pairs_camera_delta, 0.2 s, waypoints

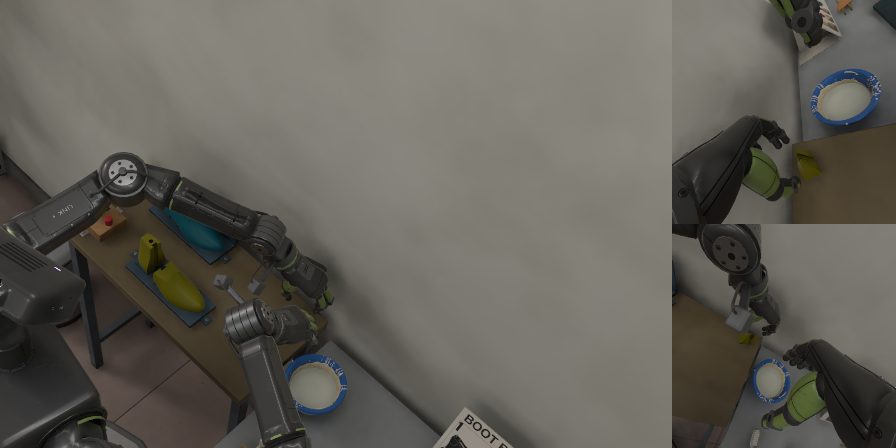R -109 226 1390, -19 61 77, 75 -41 51, 86, tips 15 -4 124, 21 97 126, 3 97 126, -12 98 122, -28 98 106. L -71 170 1582, -14 52 84, -94 -33 4, 51, tips 15 -13 124, 24 -80 125, 6 -80 125, -10 -40 66, -22 -39 60. Camera 1419, 17 -61 -77

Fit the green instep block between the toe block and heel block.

R: grip=+1 thumb thumb_x=+0 thumb_y=+0 thumb_z=+0 index index_x=+0 index_y=+0 index_z=+0 middle middle_x=+0 middle_y=+0 middle_z=+0 ring ring_x=+0 ring_y=+0 ring_z=+0 little little_x=+0 little_y=+0 little_z=+0 | L: position x=-2 y=+7 z=+8 rotation rx=-0.3 ry=+0.6 rz=+0.1 grip=+1 thumb thumb_x=+0 thumb_y=+0 thumb_z=+0 index index_x=+0 index_y=+0 index_z=+0 little little_x=+0 little_y=+0 little_z=+0
